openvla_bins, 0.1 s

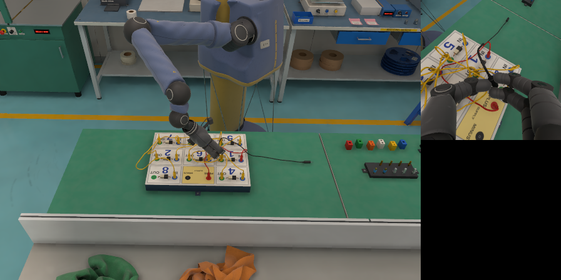R 30 45 1458, 57 48 67, 43 52 -74, 0, tips 0 -11 158, 15 14 160, -15 7 157. Base. Camera 1194, 2 -73 -68

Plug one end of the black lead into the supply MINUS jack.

114 135 124 143 145 144 0 128 128 128 128 128 128 128 128 128 128 128 128
